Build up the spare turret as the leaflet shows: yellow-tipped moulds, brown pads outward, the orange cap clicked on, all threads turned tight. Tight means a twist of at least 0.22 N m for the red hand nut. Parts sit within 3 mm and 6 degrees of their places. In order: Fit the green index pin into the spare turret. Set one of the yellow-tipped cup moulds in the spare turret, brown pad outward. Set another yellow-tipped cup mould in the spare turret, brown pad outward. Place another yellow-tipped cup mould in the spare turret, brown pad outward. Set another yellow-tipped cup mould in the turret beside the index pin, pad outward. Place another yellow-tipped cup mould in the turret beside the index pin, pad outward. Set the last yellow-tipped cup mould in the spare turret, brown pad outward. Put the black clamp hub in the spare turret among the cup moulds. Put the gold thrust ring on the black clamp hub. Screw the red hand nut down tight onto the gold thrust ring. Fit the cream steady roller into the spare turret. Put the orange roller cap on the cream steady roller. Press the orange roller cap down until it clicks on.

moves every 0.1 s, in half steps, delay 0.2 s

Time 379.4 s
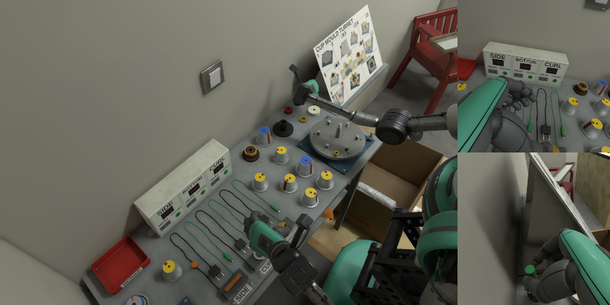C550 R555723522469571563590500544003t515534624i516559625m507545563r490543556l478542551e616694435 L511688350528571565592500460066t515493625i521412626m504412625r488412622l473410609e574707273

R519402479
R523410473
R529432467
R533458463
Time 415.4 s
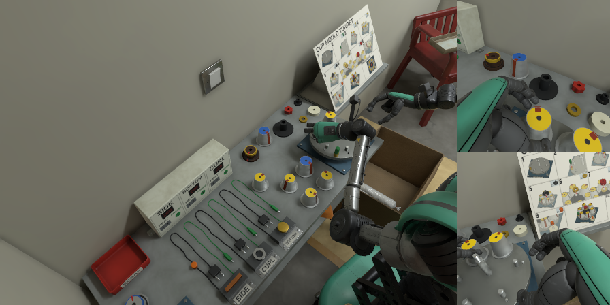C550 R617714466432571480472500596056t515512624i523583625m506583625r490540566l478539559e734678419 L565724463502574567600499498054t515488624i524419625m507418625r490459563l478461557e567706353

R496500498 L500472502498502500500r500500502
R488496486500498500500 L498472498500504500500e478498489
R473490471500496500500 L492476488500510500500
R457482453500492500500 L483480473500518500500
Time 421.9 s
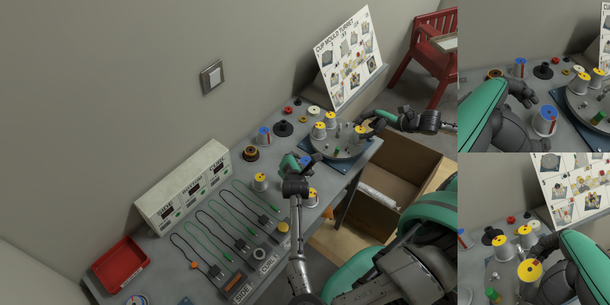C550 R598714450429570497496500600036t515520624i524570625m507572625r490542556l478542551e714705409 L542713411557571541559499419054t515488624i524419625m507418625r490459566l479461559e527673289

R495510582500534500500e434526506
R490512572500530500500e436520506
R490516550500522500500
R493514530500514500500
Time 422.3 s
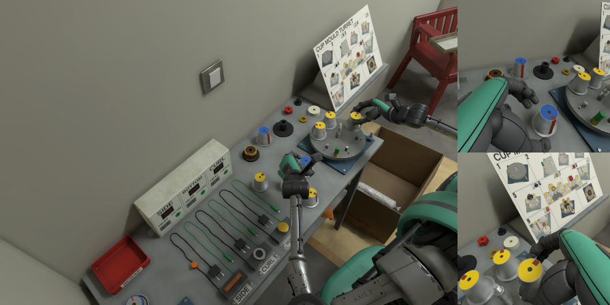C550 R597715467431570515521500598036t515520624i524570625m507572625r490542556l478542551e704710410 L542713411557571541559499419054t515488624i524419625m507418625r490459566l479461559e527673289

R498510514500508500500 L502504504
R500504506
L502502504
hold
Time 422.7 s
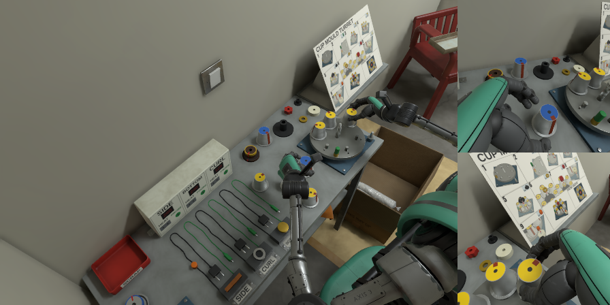C550 R596717473432570521530500595036t515520624i524570625m507572625r490542556l478542551e697712410 L542713411557571541559499419054t515488624i524419625m507418625r490459566l479461559e527673289

hold
R502506502500502498500
R502508504500504496500
R500510504500504496500
R498510504500504496500t505531491m499484494r500501500
R500510504
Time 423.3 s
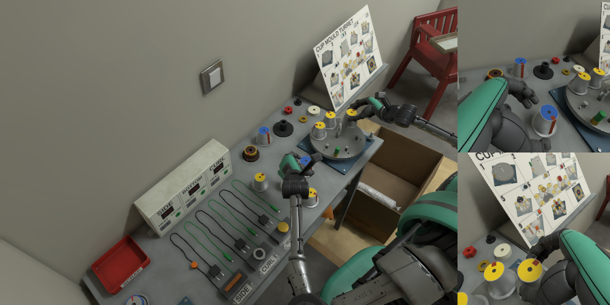C550 R596718473434571522532500595036t515520624i524570625m507572625r490542556l478542551e696712410 L542713411557571541559499419054t515488624i524419625m507418625r490459566l479461559e527673289

R500512504
R502514502
R502514502
R502512504
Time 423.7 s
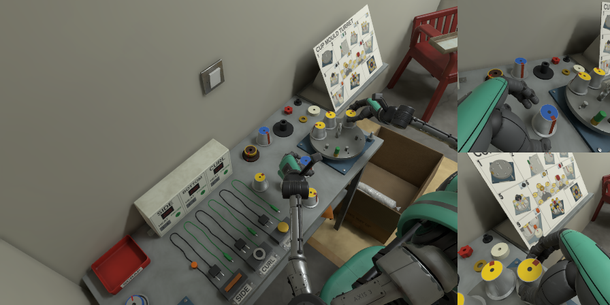C550 R596720473435573524533499594036t516520624i524570625m506572625r490543556l478542551e695713410 L542713411557571541559499419054t515488624i524419625m507418625r490459566l479461559e527673289

R500512504
R500512502
R500512502
R502514502
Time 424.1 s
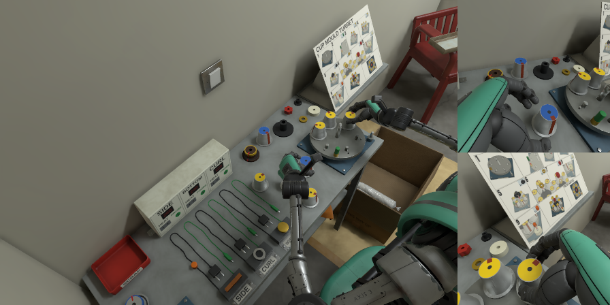C550 R596722473435573524533499594036t516520624i524570625m506572625r490543556l478542551e696713409 L542713411557571541559499419054t515488624i524419625m507418625r490459566l479461559e527673289

R502512502
R500508504
R500506504
hold
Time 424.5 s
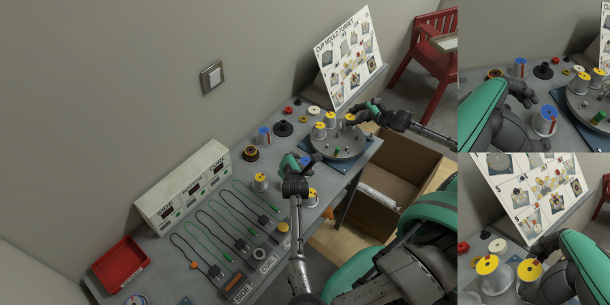C550 R596724473435572524533499594036t516520624i524570625m506572625r490543556l478542551e696713408 L542713411557571541559499419054t515488624i524419625m507418625r490459566l479461559e527673289

Rt502531491m500485495
Rt501524494i498489497m500489496 Lt500502500i500498500m500498500
Rt500508499i499496499m500496499 L498506502500496500500
R500504504t500499500i500501500m499500500 L494510500500490500500i500498500
R500502504t500499500i500501500m500501500 L490514496498482500500
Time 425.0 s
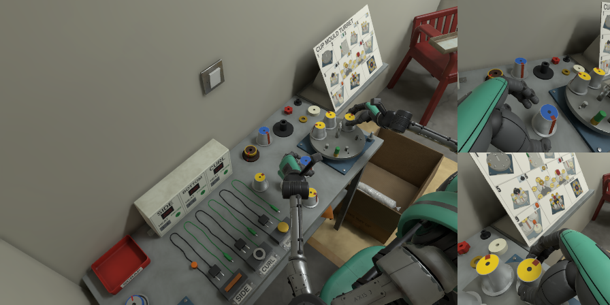C550 R596724473435572524533499594036t516520624i524570625m506572625r490543556l478542551e696713408 L542713411557571541559499420056t515489624i524418625m507417625r490459566l479461559e527673289

R500500502t500499500i500502500m500502500 L486516492498476500500
R500488502t500499500i500502500m500503500 L484520491500470500500
R500476502t500496500i500507500m500506500r500499501l500499501 L486520490500464500500
R502470504500496500500t499494500i500509500m500508500r500500503e496496514 L486520492500462500500
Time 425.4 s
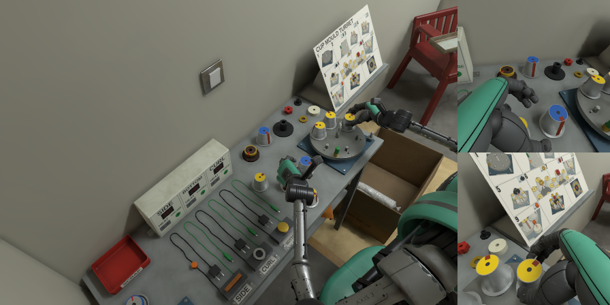C550 R596724473435573524533499594041t516517625i524572625m506574625r490543556l478542551e696713408 L539716410550571549570499429058t515490624i524417625m507416625r490459566l479461559e529673287

R504474504500492500500t499495500m500505500r500499504l501498505e506492516 L484522493500462500500e519518477
R508482506498486500500t499498500r500498507l501499504 L484522495500462500500e523524481
R512488506498482502500l501499506 L486522496500462500500e528532487
R520494503500476502500r500499504 L488524498500466502500
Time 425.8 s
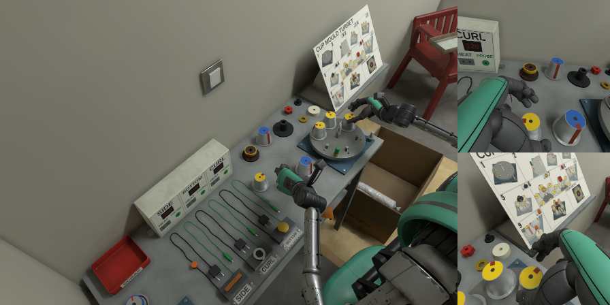C550 R597718473434572521530499596054t516512625i524580625m506581625r490542560l478540554e697712411 L535720407536571560587499450058t515490624i524417625m507416625r490459566l479461559e533679284

R526496503500472502500r500500502l501499503 L488522500500472502500
R530496503498466500500r500500502l500500502 L492520504500478500500
R530498503498464500500l500500501 L496516506500486500500
R530498505498462502500 L500512506498492500500
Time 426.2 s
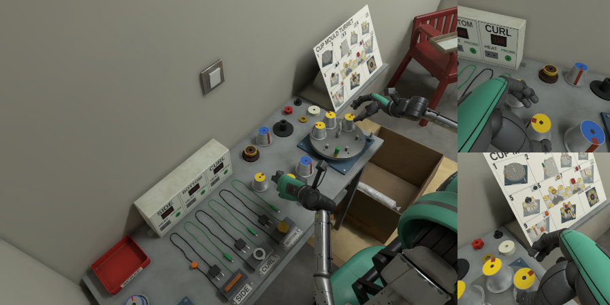C550 R601716473431572509512500599054t515512625i524581625m506581625r490540565l479539559e706707413 L532724406521571567596500471058t515490624i524417625m507416625r490459566l479461559e539688284

R532500505498464502500
R532500503498468502500e557436522
R528502503498472502500
R522502503500478500500
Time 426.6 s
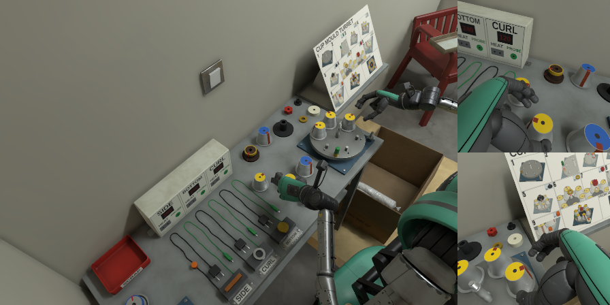C550 R607714472431571490486500599054t515512625i524581625m506581625r490540566l479539559e720696418 L532725407517571568597500476058t515490624i524417625m507416625r490459566l479461559e542692285

R516504504500486500500
R508504502498492500500
R504504502
hold
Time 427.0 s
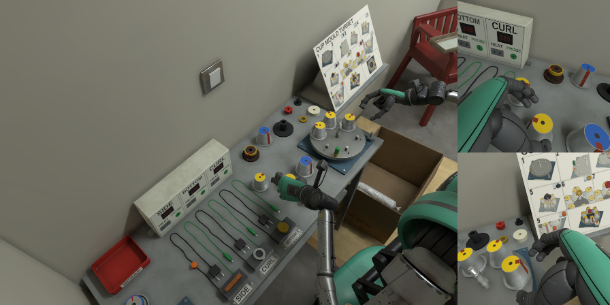C550 R611714472432571480472500596054t515512625i524581625m506581625r490540566l479539559e728685421 L532725407517571568597500476058t515490624i524417625m507416625r490459566l479461559e542692285

hold
hold
hold
L498502504
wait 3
L500508508
L498512514
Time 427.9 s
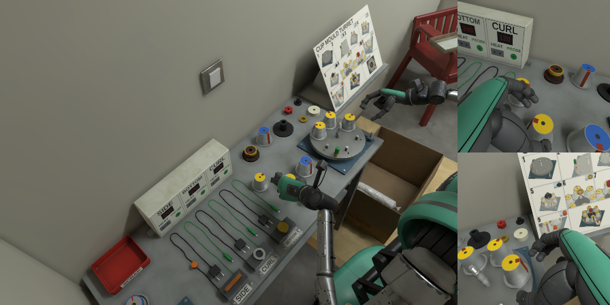C550 R612714472432571479472501596054t515512625i524581625m506581625r490540566l479539559e728684422 L531725407517571568597500476058t515490624i524417625m507416625r490459566l479461559e541692285

L499520520
L497528522
L499534518
L498534514t500496500i500503500m500502500
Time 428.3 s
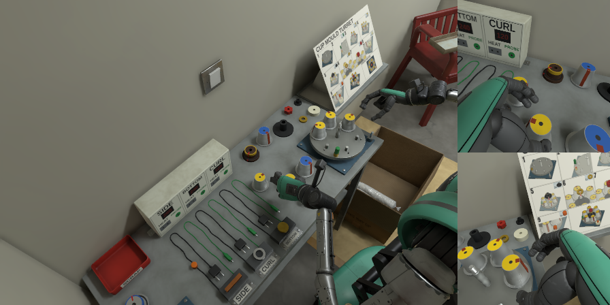C550 R612714472432571479472501596054t515512625i524581625m506581625r490540566l479539559e728684422 L531728409517571568597500476058t515490624i524417625m507416625r490459566l479461559e542694287

L500528508t500494500i500505500m500505500
L500520506i500505500
Lt500495500i500505500m500505500
Lt500496500i500505500m500504500
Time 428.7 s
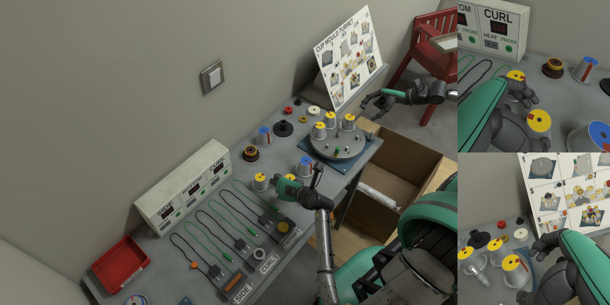C550 R611714472432571479472501596054t515512625i524581625m506581625r490540566l479539559e728684422 L531734411517571568597500475051t515486624i524420625m507419625r490459566l479461559e545697289

Li500505500m500504500
Lt500502500i500505500m500504500
Li500505500m500504500
Li500505500m500504500
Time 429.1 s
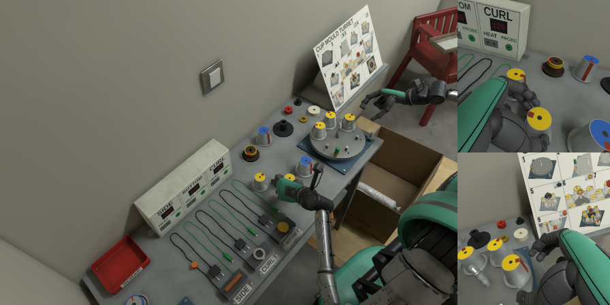C550 R612714472432571479472501596054t515512625i524581625m506581625r490540566l479539559e728684422 L531735411517571568597500476042t515483624i524426625m507425625r490459566l479461559e545698289

Li500505500m500504500
L500504502i500499500m500504500
Li500498500m500504500
Lt500498500i500501500m499500500
L500502504t500493499i500505499m500501499
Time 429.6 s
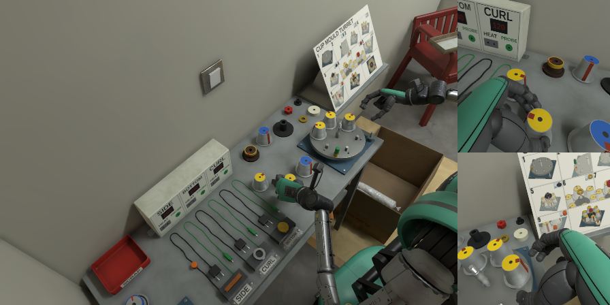C550 R611714472432571479472501596054t515512625i524581625m506581625r490540566l479539559e728684422 L531735411517571568597500476040t515486624i524431625m507430625r490459566l479461559e545698289

Lt500496500i499500500m500497500
Lt500503500i500489500m500490500
Lt500508500i500483500m500485500
Lt500509500m500487500
Lt500506500i500492500
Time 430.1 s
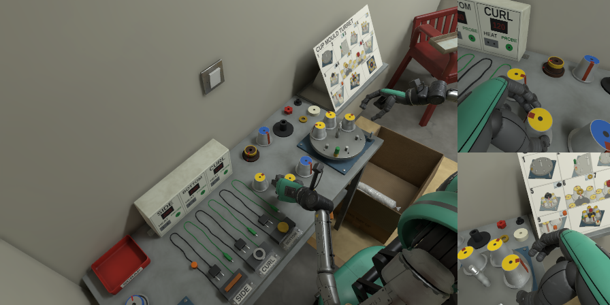C550 R612714472432571479472501596054t515512625i524581625m506581625r490540566l479539559e728684422 L531735411517571568597500476042t515484624i523428625m506427625r490459566l479461559e545698289

hold
hold
hold
hold
L500500504
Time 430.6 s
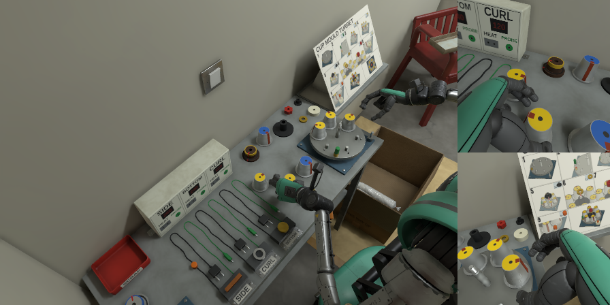C550 R612714472432571479472501596054t515512625i524581625m506581625r490540566l479539559e728684422 L531735411517571568597500476064t515493624i524414626m506414625r490459566l479461559e545698289

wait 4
L500500504
L500498504
L500486504
L502472502
